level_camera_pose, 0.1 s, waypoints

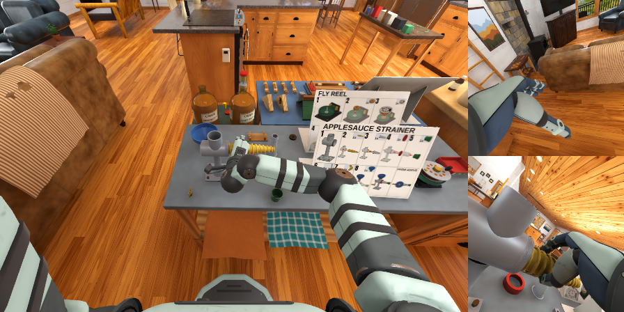R 14 499 458, -1 74 68, 31 -64 70, 36, tips -8 15 101, 21 61 105, 7 66 107, -8 36 47. L -444 109 275, -28 87 40, 82 0 57, 81, tips 13 10 103, 18 -89 104, 3 -89 105, -11 -90 102. Base. Head 0 50. Camera 679, 0 77 64, 100 0 0
R503625365499574568531436570036t500500500i500500500m500500500r500500500 L389527319472587540582500557081t500500500i500500500m500500500r500500500 B500500500 E500500

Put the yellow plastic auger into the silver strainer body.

R503625364499574568531436570021t514534491i497485496m497479492r500499500
